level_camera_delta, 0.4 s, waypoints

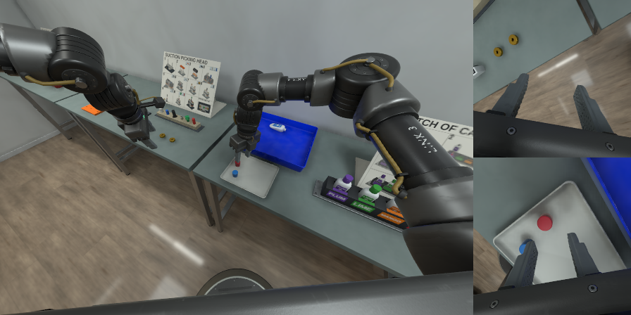R 25 476 438, -7 100 2, 79 5 61, 42. L -297 363 427, -3 94 34, 27 34 -90, 62. Base. Camera 546, 0 74 67, 100 0 0

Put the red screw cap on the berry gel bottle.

R482515511499480491500 L501500500 B500500500
